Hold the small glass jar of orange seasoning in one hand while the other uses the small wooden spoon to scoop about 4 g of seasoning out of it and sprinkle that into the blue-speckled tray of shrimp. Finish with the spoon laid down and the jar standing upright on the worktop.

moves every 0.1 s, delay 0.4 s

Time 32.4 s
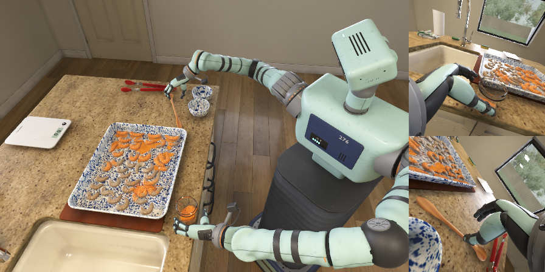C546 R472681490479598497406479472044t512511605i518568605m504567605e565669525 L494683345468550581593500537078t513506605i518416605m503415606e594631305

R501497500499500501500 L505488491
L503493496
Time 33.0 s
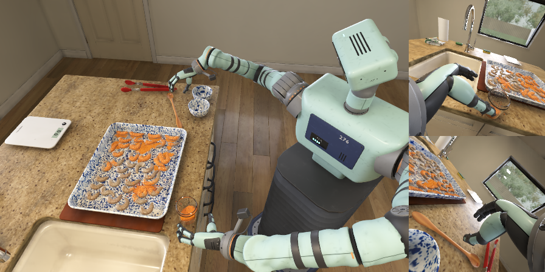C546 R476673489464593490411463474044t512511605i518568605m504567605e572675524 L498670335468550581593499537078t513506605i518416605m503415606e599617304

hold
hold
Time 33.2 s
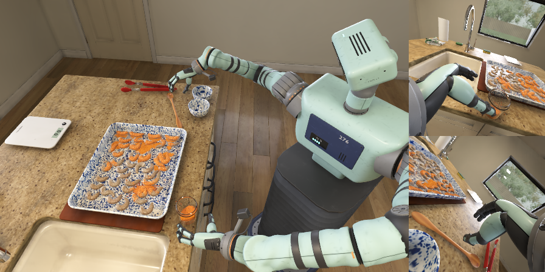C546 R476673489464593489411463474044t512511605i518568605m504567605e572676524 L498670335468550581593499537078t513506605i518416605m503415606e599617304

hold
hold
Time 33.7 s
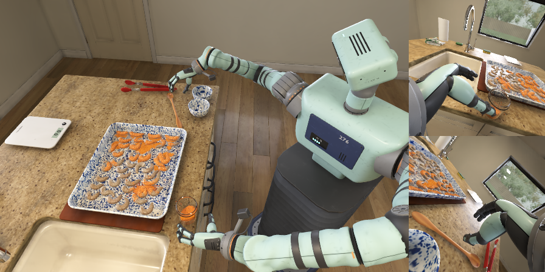C546 R476673489464593490411463474044t512511605i518568605m504567605e572676524 L498670335468550581593499537078t513506605i518416605m503415606e599617304

done
